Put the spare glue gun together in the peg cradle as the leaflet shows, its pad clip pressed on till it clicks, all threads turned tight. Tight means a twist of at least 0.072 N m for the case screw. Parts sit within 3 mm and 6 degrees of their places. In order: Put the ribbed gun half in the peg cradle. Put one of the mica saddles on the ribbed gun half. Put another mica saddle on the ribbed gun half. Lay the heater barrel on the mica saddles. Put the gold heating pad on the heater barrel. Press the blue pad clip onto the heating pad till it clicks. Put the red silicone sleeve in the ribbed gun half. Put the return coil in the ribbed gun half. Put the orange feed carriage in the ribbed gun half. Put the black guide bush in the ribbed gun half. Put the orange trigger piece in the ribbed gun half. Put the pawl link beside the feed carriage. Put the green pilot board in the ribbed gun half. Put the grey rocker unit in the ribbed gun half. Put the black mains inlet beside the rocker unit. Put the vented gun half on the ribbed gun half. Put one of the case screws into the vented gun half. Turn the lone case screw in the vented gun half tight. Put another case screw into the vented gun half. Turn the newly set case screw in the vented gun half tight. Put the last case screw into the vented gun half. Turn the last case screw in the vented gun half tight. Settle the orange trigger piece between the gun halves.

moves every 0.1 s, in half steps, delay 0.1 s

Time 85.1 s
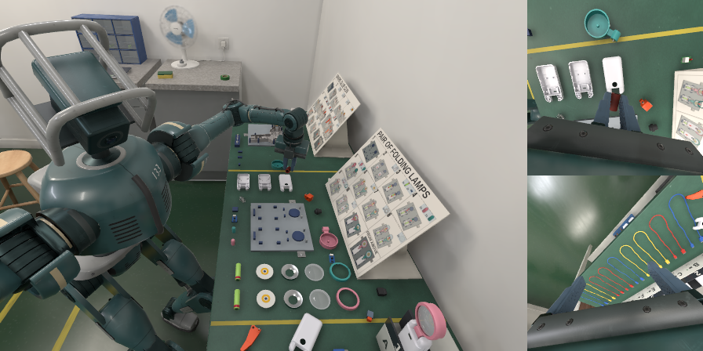C537 R464603248522597487553500585110e385583260 L527649460501599514595504469016e475615503

B493521564
B492522570
B492523573
B492523572
B493522569
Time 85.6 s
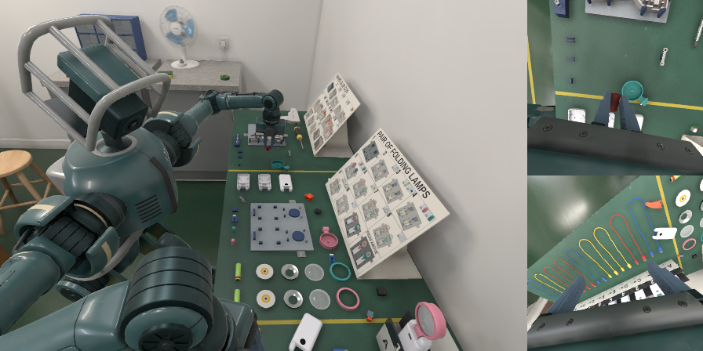C537 R497603279524597492531500595110e417583271 L507649500497599514600504493016e446615528

B493520562
B494517553
B496513540
B498508526
B499503512
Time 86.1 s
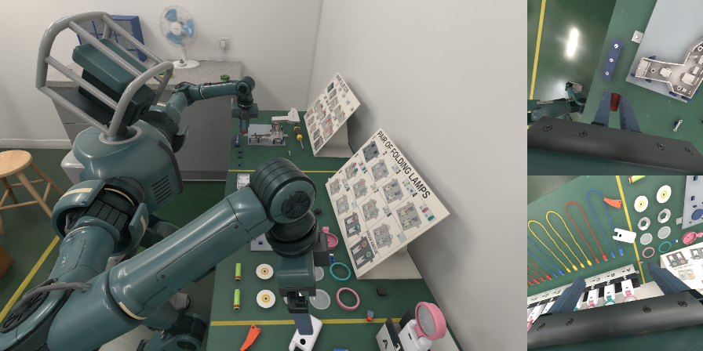C537 R519603313525597497509500600110e443583288 L481649531495599512599504514016e415615545

hold
hold
hold
hold
hold
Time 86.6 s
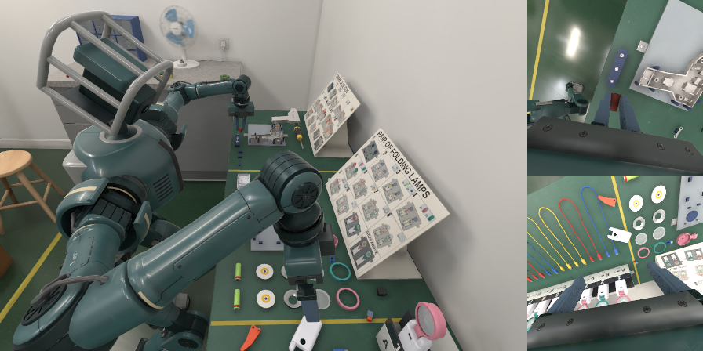C537 R521603316525597498507500600110e445583289 L479649533494599513599504516016e412615546

hold
L515500510503502500500
L535500524506504499500
L563500544508506499500
L587500561510508498500
L602500571513510497500
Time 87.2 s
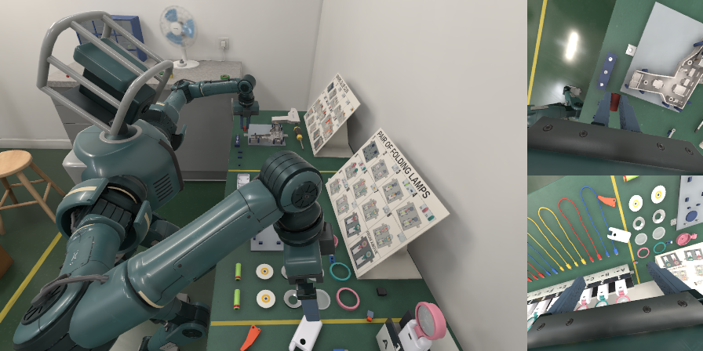C537 R521603316526597498507500600110e445583289 L486649538495599516599503514016e418611546

L607498575515510497500
L608498576515510497500e588464474
L607500575515510497500e592468467
L592506565515510497500e583476465
L572518551513508497500e565494468
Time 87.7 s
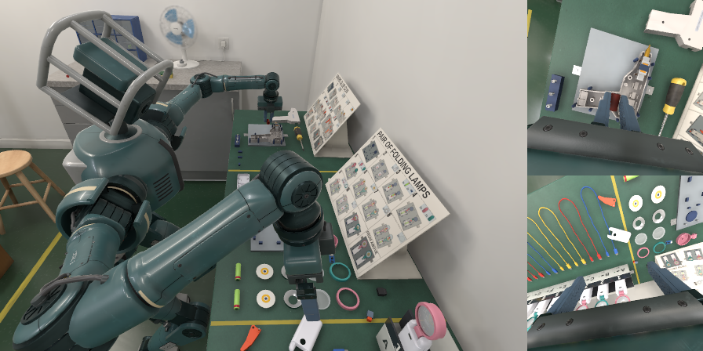C537 R521603316526597498507500600110e445583289 L514649558498596528600501505016e441602540

L544538531e542510480
L520556514504502498500e518518494
L506546505
L500526503
hold
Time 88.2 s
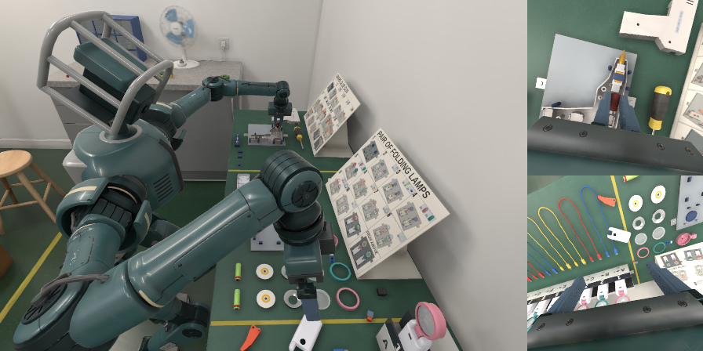C537 R521603316526597498507500600110e445583289 L525659566499594534600500501016e451604536

L500502500
hold
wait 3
L500500497
hold
hold
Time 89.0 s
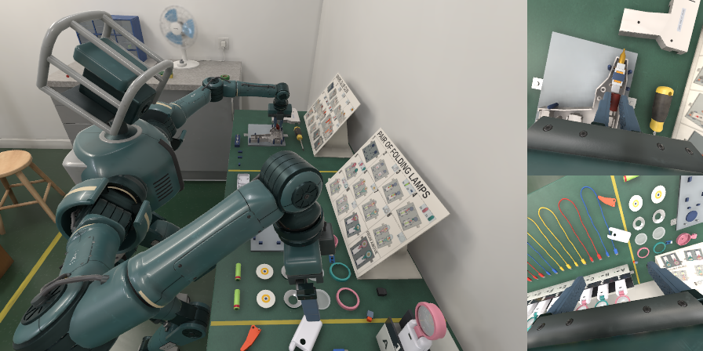C537 R521603316525597498507500600110e445583289 L525660565500594534600500501016e451604536

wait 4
L500500497
L500504497
L500510497
L500518500
L500520500
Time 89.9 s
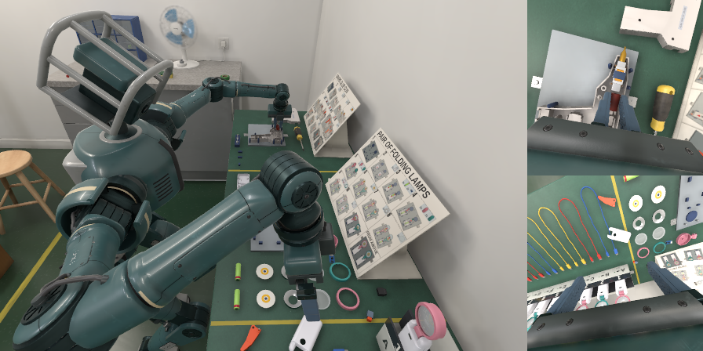C537 R521603316526597498507500600110e445583289 L525661565500594534600500501016e451604536

L500518503
L500514503
L500510503
hold
hold
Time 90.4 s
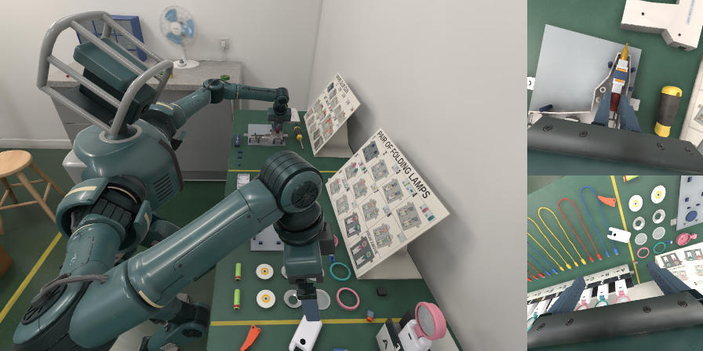C537 R521603316526597498507500600110e445583289 L525665565500594534600500501016e451606536

hold
L500500500500500500506
hold
hold
hold
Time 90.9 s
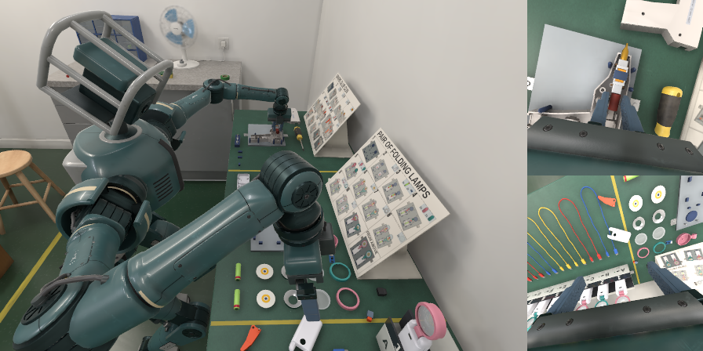C537 R521603316526597498507500600110e445583289 L525665565500594534600500501022e451606536

hold
hold
hold
L500488500
L500476497499502502506
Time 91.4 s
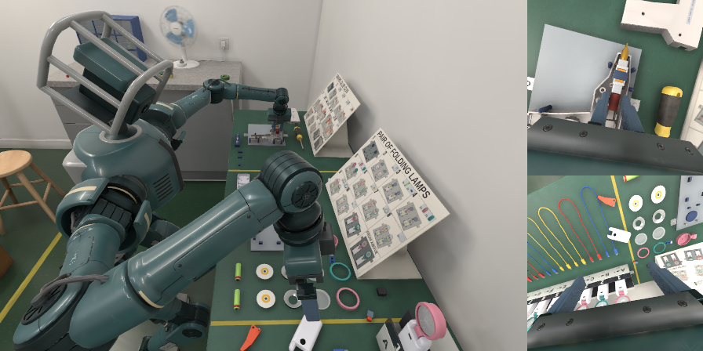C537 R521603316526597498507500600110e445583289 L525665565500594534600500501022e451606536

L494462482497510503500
L487458459496520507500
L476470426494536513500
L467488398492552516500e467488515
L464496383490560518500
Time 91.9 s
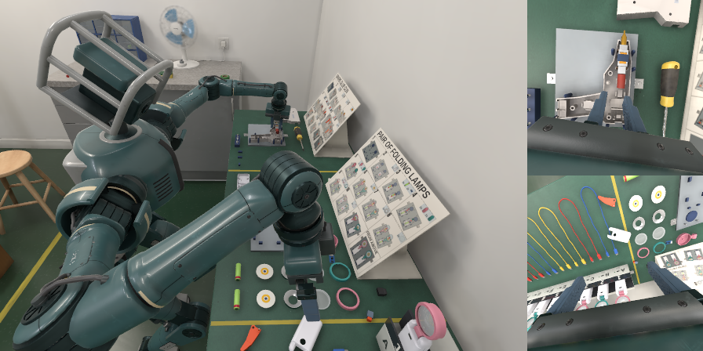C537 R521603316525597498507500600110e445583289 L521657553500595531598506480028e447604538

L462500376489564520500
L461502375489566520500
L459502373490566518500
L459502373489564517500
L461502372487566515500e515488491
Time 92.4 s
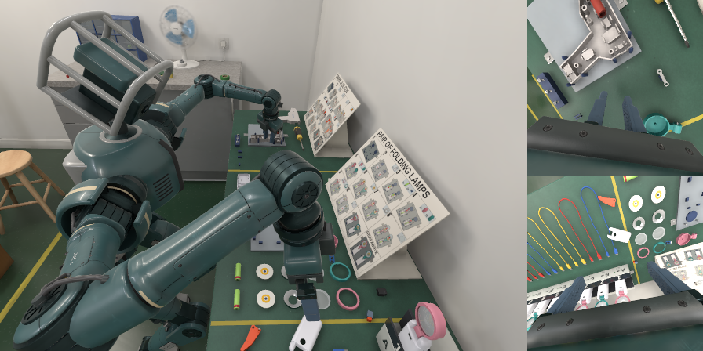C537 R521603316525597498507500600110e445583289 L511656520500597523567517428028e442603540

L462504373489566514500e524484486
L461502372490568512500e528486484
L461502372488568511500e540490476
L461502372488566511500e546486473
L461502372488566511500e553480464
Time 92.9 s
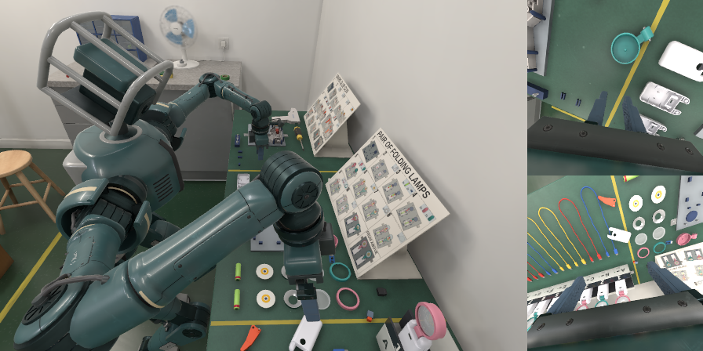C537 R521603316525597498507500600110e445583289 L500656486501599513510513401028e449600536

L459502370488568508500
L460502369488568505500
L461502372488568505500
L464502383489562504500e562486434
L467504395490556502500
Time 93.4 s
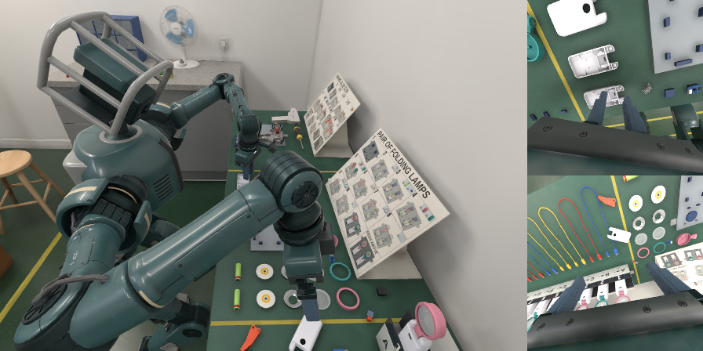C537 R521603316525597498507500600110e445583289 L489657453500600504449504414028e465596524

L477508427493538502500
L486512457494520501500
L497510482497508500500
L499504494
hold
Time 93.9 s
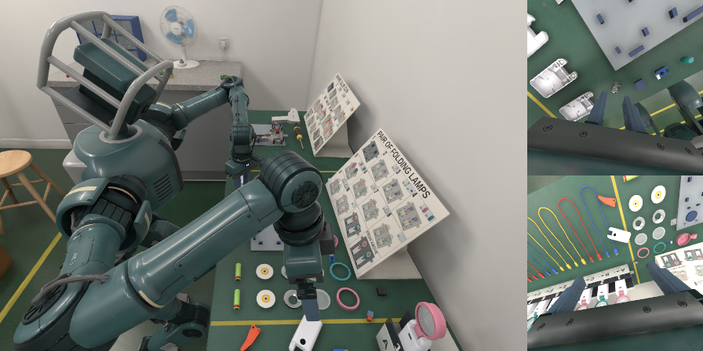C537 R521603316526597498507500600110e445583289 L485659439500600500430500429028e474595513

hold
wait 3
L501504498500508500500
L503508497500514500500
L503522497500510500500
L501536498500504500500
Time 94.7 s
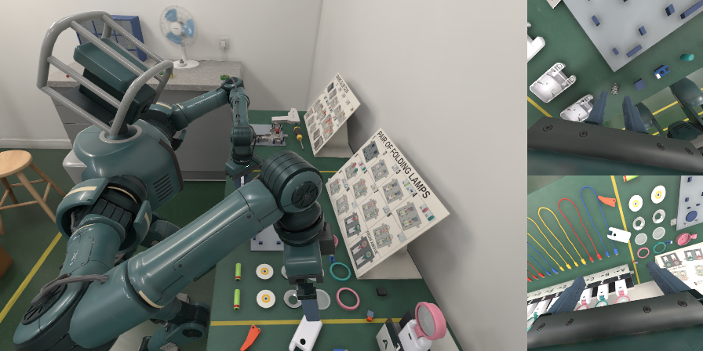C537 R521603316526597498507500600110e445583289 L486660439500600500426500433028e475596512

L500546500
L499548502
L500534500
L500518500e503504497
Le500496500
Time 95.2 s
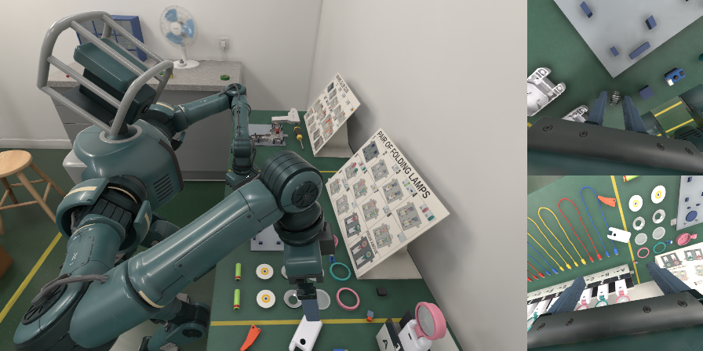C537 R521603316526597498507500600110e445583289 L486671439500600500425500434028e476602512

L500502500
hold
L500500500500500500484
hold
hold
hold
